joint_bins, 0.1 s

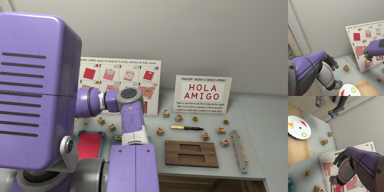R joints 101 3 -100 89 32 -93 59, 528 55 106, 20 -51 -84, 93 37 0, 37, tips 15 21 124, 23 73 125, 6 73 125, -10 40 66. L joints 40 36 2 100 62 -71 6, 539 258 131, 6 -45 -89, -98 14 -14, 41, tips 15 -19 124, 24 -75 125, 6 -75 125, -10 -40 66. Torso joints 457. Base. Camera -106 -184 894, 67 -5 -74, -3 -100 5

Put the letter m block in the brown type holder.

128 127 128 127 128 128 128 97 128 128 128 128 128 128 128 128 128 128 128 128 128 128 128 128 128 128 127 108 128 128 128 128 128 128 128 128 128 128 128 128 128 132 140 127
